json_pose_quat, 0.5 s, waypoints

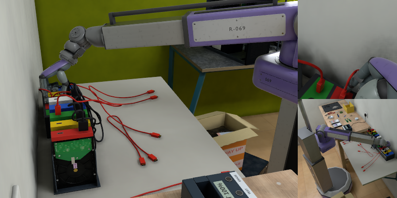R 632 -516 103, 14 35 -93, 96 -27 4, 11, tips 15 25 122, 15 68 123, 7 35 85, -8 30 76, -18 31 67. Base. Camera 971 517 604, -52 -74 -43, -82 57 2
{"arm": {"position": [0.632, -0.516, 0.103], "rotation": [0.099, -0.778, -0.598, -0.166], "gripper": 0.011, "thumb": [0.015, 0.025, 0.122], "index": [0.015, 0.068, 0.123], "middle": [0.007, 0.035, 0.085], "ring": [-0.008, 0.030, 0.076], "little": [-0.018, 0.031, 0.067]}, "base": [0.000, 0.000, 0.000]}

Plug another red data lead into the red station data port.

{"arm": {"position": [0.631, -0.524, 0.138], "gripper": 0.012, "thumb": [0.015, 0.026, 0.122], "index": [0.015, 0.070, 0.123], "middle": [0.006, 0.036, 0.087], "ring": [-0.009, 0.032, 0.081], "little": [-0.018, 0.033, 0.071]}}
